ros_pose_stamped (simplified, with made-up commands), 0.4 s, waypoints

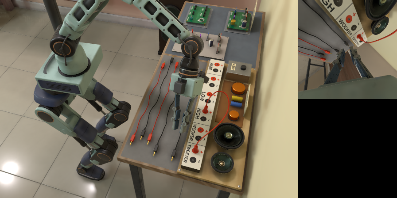R 561 -261 958, -3 -54 -84, 89 -40 23, 21. Base. Camera 630 -831 1801, -19 61 -77, 97 24 -5
pose: {position: {x: 0.5609, y: -0.2608, z: 0.9582}, orientation: {x: 0.822, y: 0.494, z: -0.158, w: 0.236}}
gripper: {position: 0.0207}
base: {forward: 0.0000, left: 0.0000, turn_left: 0.000}

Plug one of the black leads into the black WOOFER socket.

pose: {position: {x: 0.5554, y: -0.2958, z: 0.9011}, orientation: {x: 0.672, y: 0.611, z: -0.310, w: 0.280}}
